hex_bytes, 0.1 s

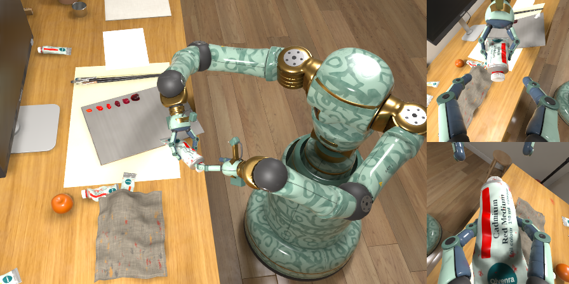R -30 824 609, 24 58 -78, -75 -40 -53, 35, tips 0 -24 96, 0 23 97. L 26 786 560, -66 53 53, 75 41 53, 64, tips 0 37 97, 0 -37 97. Camera 971, 3 79 62, 100 -4 0

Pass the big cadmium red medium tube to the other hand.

800800800800800800BFA8008008008008008008008058418008008004AA8007CC80080084A801
